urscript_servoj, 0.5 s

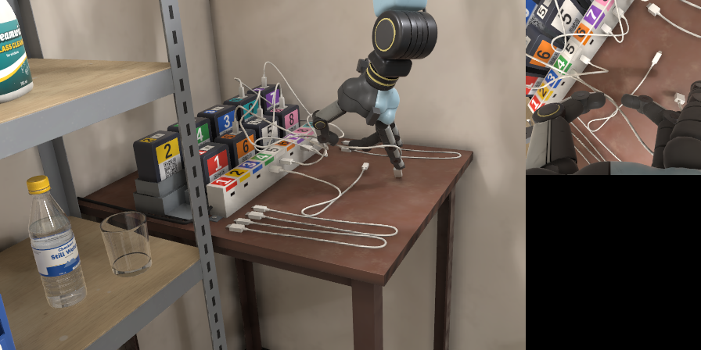R joints 37 70 12 130 6 -54 111, 541 -214 99, 51 -24 -83, -80 -50 -34, 24, tips 0 -25 158, 30 124 157, 0 23 160, -30 121 160. Torso joints 819. Base. Camera 191 822 484, 43 -82 -37, -90 -43 -9
servoj([0.6520, 1.2294, 0.2128, 2.2711, 0.1096, -0.9443, 1.9354])
rq_move(215)
set_thumb([0.000, -0.025, 0.158])
set_index([0.030, 0.124, 0.157])
set_middle([0.000, 0.023, 0.160])
set_ring([-0.030, 0.121, 0.160])
set_torso([0.819])
set_base([0.000, 0.000, 0.0000])

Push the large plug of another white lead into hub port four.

servoj([0.4434, 1.1300, 0.0897, 2.1576, 0.6250, -0.5513, 1.8340])
set_thumb([0.000, -0.024, 0.158])
set_middle([0.000, 0.022, 0.160])
set_ring([-0.030, 0.126, 0.155])
